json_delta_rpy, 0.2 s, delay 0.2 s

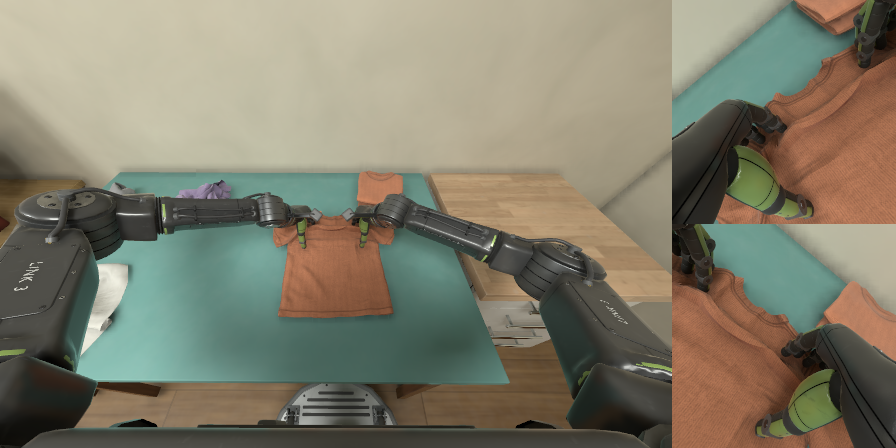R 560 -73 817, -2 14 -99, 99 17 0, 82, tips 15 3 126, 21 96 127, 4 104 125, -12 97 122, -28 97 106. L 560 92 816, -2 -14 -99, -99 17 0, 85, tips 15 1 126, 21 -95 126, 4 -105 124, -12 -96 122, -28 -96 106. Base. Head 0 48. Camera 102 0 1368, 67 0 -74, 0 -100 0

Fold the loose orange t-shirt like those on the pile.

{"right": {"position": {"x": 2.4, "y": 0.2, "z": 0.1}, "grip": 0.69, "thumb": {"thumb_x": 0.0, "thumb_y": -2.7, "thumb_z": -1.1}, "ring": {"ring_x": 0.1, "ring_y": -1.3, "ring_z": 0.0}}, "left": {"position": {"x": 2.3, "y": 0.1, "z": 0.4}, "grip": 0.75, "thumb": {"thumb_x": -0.1, "thumb_y": 5.7, "thumb_z": -1.2}, "index": {"index_x": 0.0, "index_y": -1.4, "index_z": -0.4}, "ring": {"ring_x": 0.1, "ring_y": 2.6, "ring_z": -0.1}, "little": {"little_x": -0.1, "little_y": 1.3, "little_z": 0.2}}}
